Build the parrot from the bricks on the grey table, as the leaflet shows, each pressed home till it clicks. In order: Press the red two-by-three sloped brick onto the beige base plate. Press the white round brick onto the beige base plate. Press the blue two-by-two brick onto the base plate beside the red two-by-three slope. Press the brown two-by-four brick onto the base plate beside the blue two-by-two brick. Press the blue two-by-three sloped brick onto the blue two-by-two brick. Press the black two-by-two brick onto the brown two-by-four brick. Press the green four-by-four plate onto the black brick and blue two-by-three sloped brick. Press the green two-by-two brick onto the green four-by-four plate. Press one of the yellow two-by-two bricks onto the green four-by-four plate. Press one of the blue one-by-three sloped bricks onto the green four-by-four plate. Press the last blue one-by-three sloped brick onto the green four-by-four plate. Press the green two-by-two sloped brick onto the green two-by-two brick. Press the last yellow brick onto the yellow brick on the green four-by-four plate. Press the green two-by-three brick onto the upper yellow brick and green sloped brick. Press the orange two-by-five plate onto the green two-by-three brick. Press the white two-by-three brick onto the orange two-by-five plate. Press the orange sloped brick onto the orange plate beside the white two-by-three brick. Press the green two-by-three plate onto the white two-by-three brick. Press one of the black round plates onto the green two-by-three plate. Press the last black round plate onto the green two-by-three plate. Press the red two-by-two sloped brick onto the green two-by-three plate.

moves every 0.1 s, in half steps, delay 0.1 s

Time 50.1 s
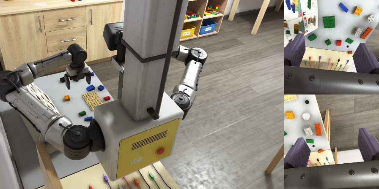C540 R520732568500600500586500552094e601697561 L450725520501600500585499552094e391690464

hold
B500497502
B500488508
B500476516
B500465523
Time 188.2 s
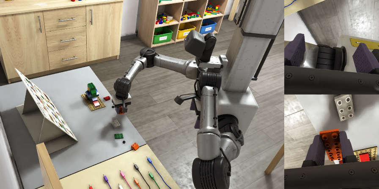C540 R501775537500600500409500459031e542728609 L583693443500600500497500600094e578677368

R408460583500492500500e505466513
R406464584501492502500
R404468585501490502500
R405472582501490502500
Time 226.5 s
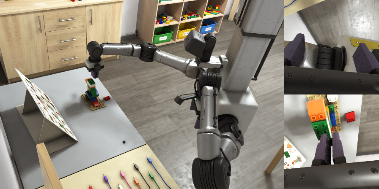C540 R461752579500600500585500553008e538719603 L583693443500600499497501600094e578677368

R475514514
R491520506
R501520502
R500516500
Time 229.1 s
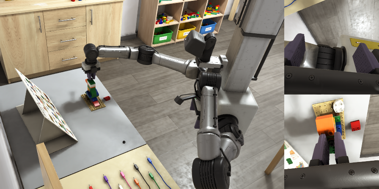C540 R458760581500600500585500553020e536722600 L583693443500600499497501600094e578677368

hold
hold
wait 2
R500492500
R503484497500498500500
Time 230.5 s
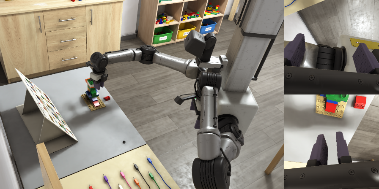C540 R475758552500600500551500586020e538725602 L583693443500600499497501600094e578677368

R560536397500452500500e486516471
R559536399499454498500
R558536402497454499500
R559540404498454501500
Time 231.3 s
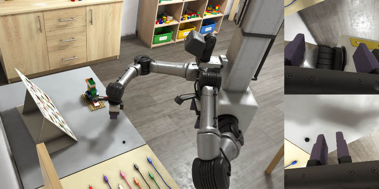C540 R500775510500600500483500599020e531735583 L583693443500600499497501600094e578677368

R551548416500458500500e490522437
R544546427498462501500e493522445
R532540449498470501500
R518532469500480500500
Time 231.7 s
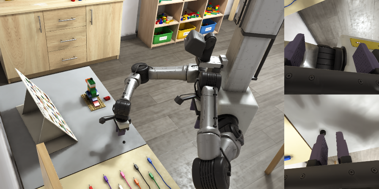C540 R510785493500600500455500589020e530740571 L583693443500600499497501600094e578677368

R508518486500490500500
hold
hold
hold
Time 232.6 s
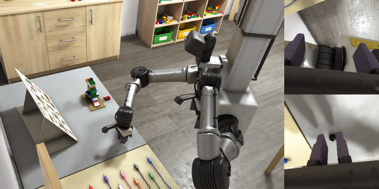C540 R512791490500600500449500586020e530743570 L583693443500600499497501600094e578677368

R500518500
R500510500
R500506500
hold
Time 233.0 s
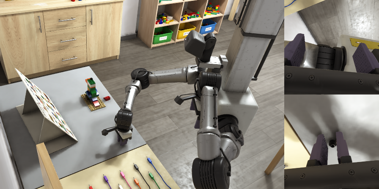C540 R512795490500600500449500586015e531745569 L583693443500600499497501600094e578677368

hold
hold
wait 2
R500486500
R498468505
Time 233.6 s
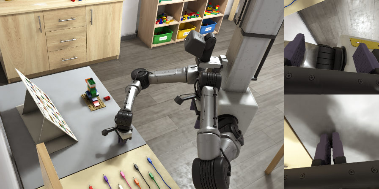C540 R512795490500600500449500586008e531744569 L583693443500600499497501600094e578677368

R481452527
R461446554
R445444578
R435444592
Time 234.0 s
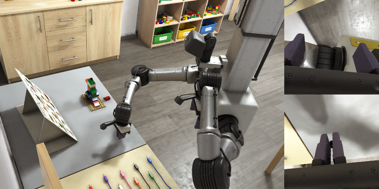C540 R506785498500600500449500586008e531738578 L583693443500600499497501600094e578677368

R431446598e508456565
R430448601500498500500
R430450601
R430452601
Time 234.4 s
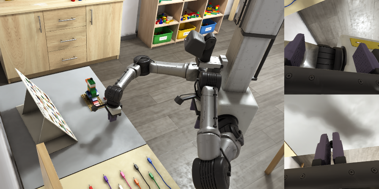C540 R492773519500600499448501586008e533730591 L583693443500600500497500600094e578677368

R430452601
R428454601
R428456601
R428458601502498499500e505466513
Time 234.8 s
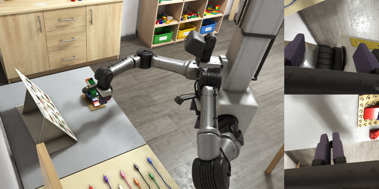C540 R477763540500600499448501586008e535724597 L583693443500600500497500600094e578677368

R428458601e501462504
R428460601
R432466595501500502500
R440472584
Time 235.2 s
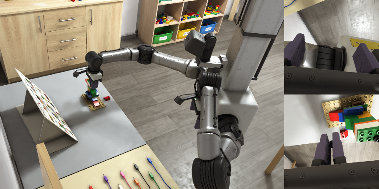C540 R462754562501600500448501585008e534717596 L583693443500600499497501600094e578677368

R451484567
R463494549
R480508525
R492518507
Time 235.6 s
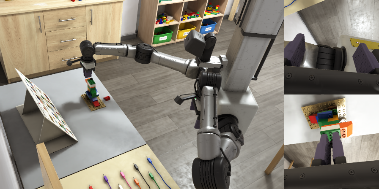C540 R452751575500600499448501585008e532715590 L583693443500600499497501600094e578677368

R500520500
R501516497
R500512500
R500508500
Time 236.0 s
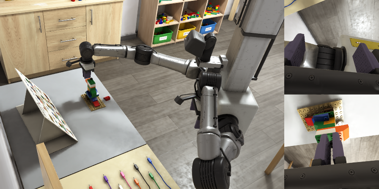C540 R452755575500600500447500585008e532717590 L583693443500600499497501600094e578677368

R500504500
hold
hold
R500506500
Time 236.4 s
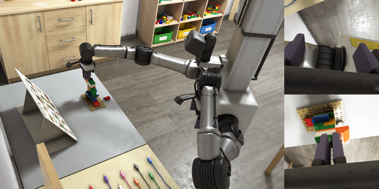C540 R452756575500600500447500585008e532717591 L583693443500600499497501600094e578677368

R502512499
R503514501
R503510501
R501508502
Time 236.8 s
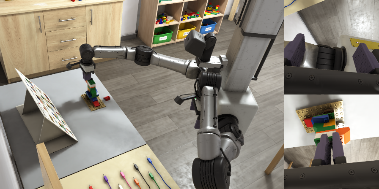C540 R452758576500600500447500585008e532718591 L583693443500600499497501600094e578677368

R500508500
R500510500
R500510500
R500512500
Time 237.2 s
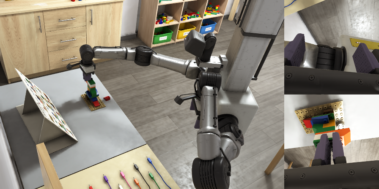C540 R452760576500600500448500585008e532719592 L583693443500600500497500600094e578677368

R500510500
R502510499
hold
hold
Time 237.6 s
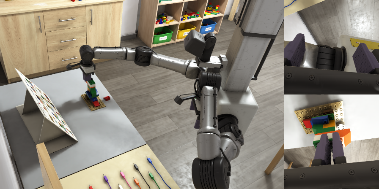C540 R452760576500600500448500585008e532719592 L582693443500600500497500600094e578677368

R502506499500498500511
R502502499
R502500499500500500500
hold
hold
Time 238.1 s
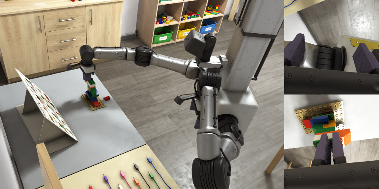C540 R453760576500600500447500585011e532719592 L583693443500600500497500600094e578677368

hold
hold
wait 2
R500492500
R502480499500504500526
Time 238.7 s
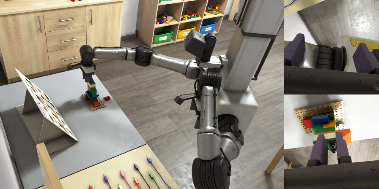C540 R453760576500600500447500585019e532719592 L583693443500600499497501600094e578677368

R518456502500524500500
R538442504500548500500e525476553
R566464509500564500500e541490583
R587498509500570500500e550508594
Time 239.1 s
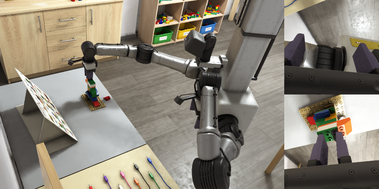C540 R458750576500600500468500595021e537716602 L583692443500600500497500600094e578677367

R594538508499574498500
R584570506499578498500
R566598504497582499500
R548610503497582499500
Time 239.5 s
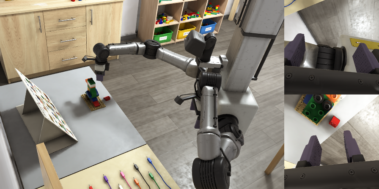C540 R476760578500600501523499597045e548724618 L583693443500600500497500600094e578677368

R533610502499578498500
R520602501500570500500e514542508
R509582501500556500500e510530503
R503556501500540500500
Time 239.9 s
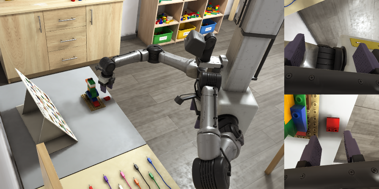C540 R482782578500600500570500572045e552733620 L583693443500600499497501600094e578677368

R501532502500522500500
hold
hold
R500498500500500500500
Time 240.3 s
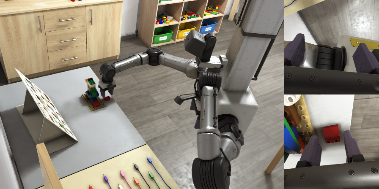C540 R482788578500600500579500561045e552735620 L583693443500600499497501600094e578677368

hold
hold
R498508501
R495520504
R495528504
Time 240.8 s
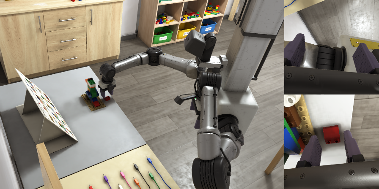C540 R482790579500600500579500561045e552736620 L583693443500600500497500600094e578677368

R499528503500500500460
R500524500500500500460
R500514500500500500460
R500506500
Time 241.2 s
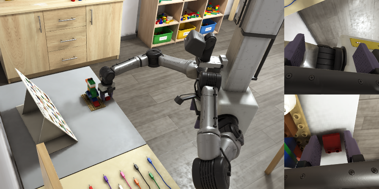C540 R482795579500600500579500561045e552738619 L583693443500600499497501600094e578677368

hold
R500500500500500500464
hold
hold
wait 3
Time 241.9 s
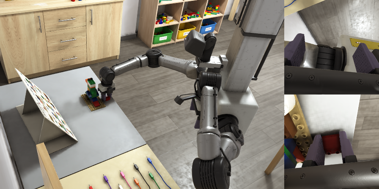C540 R482795579500600500579500561031e552738619 L583693443500600499497501600094e578677368

R500472500
R500442500
R498426501
R501432502500496500500
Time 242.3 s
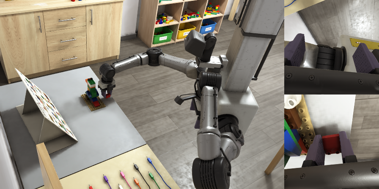C540 R482785579500600500579500561031e552734620 L583693443500600500497500600094e578677368

R500444500500468500500e498470505
R500456500500438500500e497472503
R496458500500416500500e493476498
R493454498500402500500e492476497
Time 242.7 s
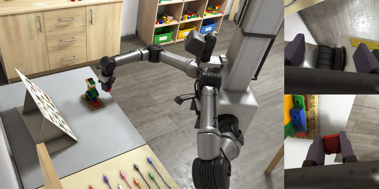C540 R481774579500600500550500587031e552729621 L583693443500600500497500600094e578677368

R490452495500398500500
R487452494500396500500
R484454493500398500500
R482456492500396500500
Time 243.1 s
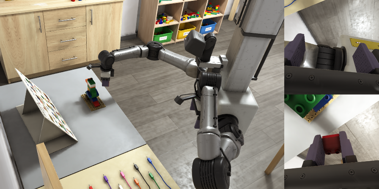C540 R479764578500600500477500597031e549724619 L583693443500600500497500600094e578677368

R477456492500396500500e482470481
R473458491500396500500
R468462491501396502500
R467466487500396500500
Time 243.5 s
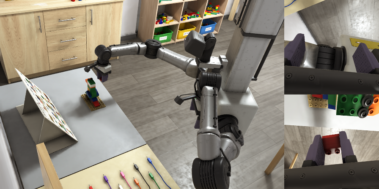C540 R473755576500600500416500554031e545719614 L583693443500600500497500600094e578677368

R464470484500398500500
R460476486501398502500
R461486487501404502500e473482459
R463492489500414500500
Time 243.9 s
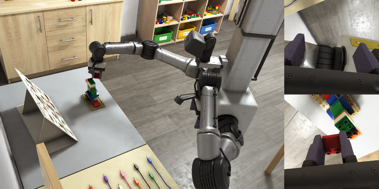C540 R465750573500600500401500484031e539716606 L583693443500600499497501600094e578677368

R472502489500432500500
R484512493501448502500
R492518497501470502500
R498520501
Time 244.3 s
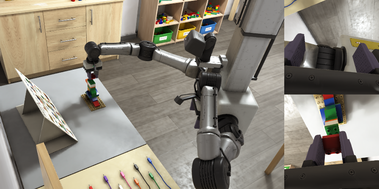C540 R461752571500600500415500448031e537716601 L583693443500600499497501600094e578677368

R500518500
R500514500
R500510500
R500508500
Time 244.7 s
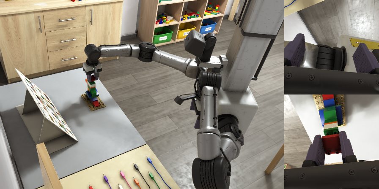C540 R461755571500600500415500448031e537718601 L583693443500600499497501600094e578677368

hold
R500502500
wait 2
R501506502
R501512502
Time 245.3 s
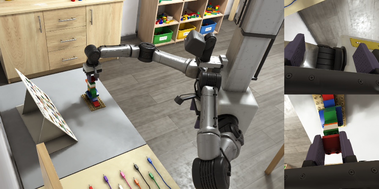C540 R461756571500600500415500448031e537718601 L583693443500600499497501600094e578677368

R499514503
R499510503
R498508501
R500508500
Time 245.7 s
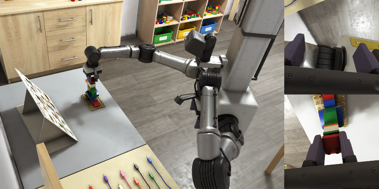C540 R461758572500600500415500448031e537719601 L583693443500600499497501600094e578677368

R500510500
R500514500
R500518500
R502520499
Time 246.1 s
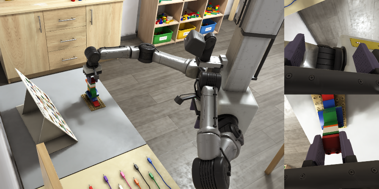C540 R461759572500600500415500448031e537720601 L583693443500600500497500600094e578677368

hold
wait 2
R502510499500500500511
R502502499
hold
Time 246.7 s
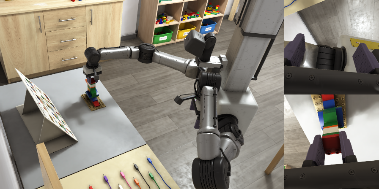C540 R461760572500600500415500448031e537720601 L583693443500600500497500600094e578677368

hold
hold
hold
hold
hold
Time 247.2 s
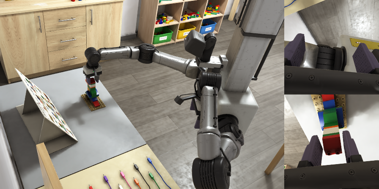C540 R461760572500600500415500448042e537720601 L583693443500600500497500600094e578677368

R500478500
R501456497
R509440484e500466500 Le502500499
R522438463
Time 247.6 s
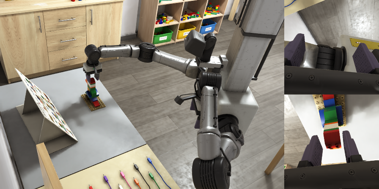C540 R462752571500600500415500448042e537716601 L583693443500600499497501600094e578677368

R537438440
R546446426
R547460422
R544478427
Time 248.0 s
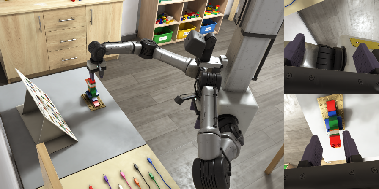C540 R470741556499600500415499448042e537712601 L583693443500600499497501600094e579677368

R533500446
R520516469
R508516486
hold
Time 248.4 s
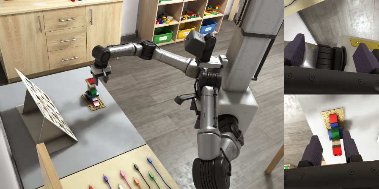C540 R475742548500600500415500448042e536713600 L583693443500600499497501600094e578677368

hold
hold
hold
hold
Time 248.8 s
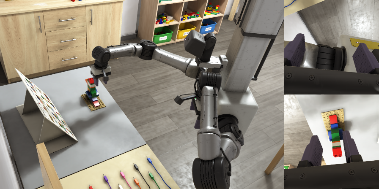C540 R475742548500600500415500448042e536713600 L583693443500600499497501600094e578677368

hold
hold
hold
hold
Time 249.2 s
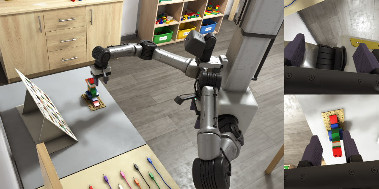C540 R475742548500600500415500448042e536713600 L583693443500600499497501600094e578677368

done
